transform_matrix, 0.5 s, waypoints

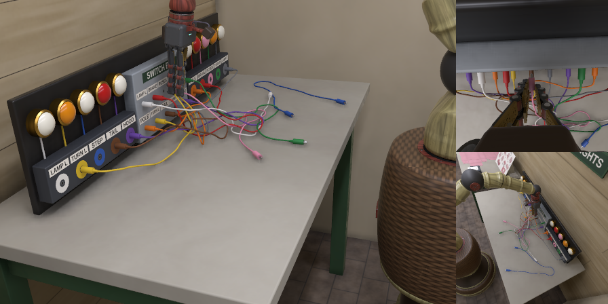R 750 -4 932, 15 0 -99, 0 -100 0, 13. Base. Camera 127 1161 1331, 35 -84 -42, -93 -37 -4
matrix: 0.989 0.000 0.145 0.750 0.000 -1.000 -0.001 -0.004 0.145 0.001 -0.989 0.932; gripper: 0.013
base: 0.000 0.000 0.000

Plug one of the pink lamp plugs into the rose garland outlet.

matrix: 0.992 0.000 0.128 0.759 0.000 -1.000 0.000 -0.003 0.128 0.000 -0.992 0.933; gripper: 0.007
